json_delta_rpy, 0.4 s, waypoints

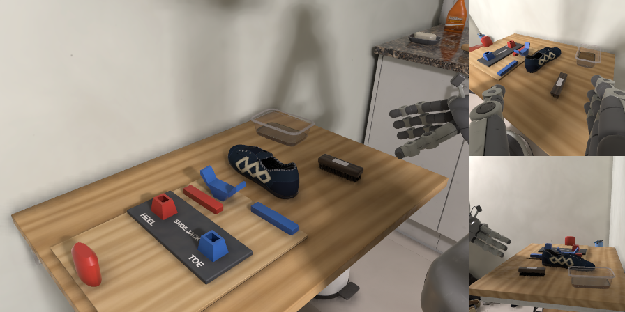R 432 -211 154, 71 54 -45, 57 -82 -8, 152, tips 0 -92 176, 30 90 178, 0 90 178, -30 90 178. Base. Camera -21 613 588, 70 -52 -49, -60 -80 -1

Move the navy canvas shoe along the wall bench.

{"arm": {"position": {"x": 3.2, "y": 0.2, "z": -1.5}, "rotation": {"roll": 0.0, "pitch": 0.2, "yaw": 0.1}, "thumb": {"thumb_x": 0.0, "thumb_y": 0.1, "thumb_z": 0.0}}, "base": {"forward": 70.4, "left": 0.1, "turn_left": 0.2}}
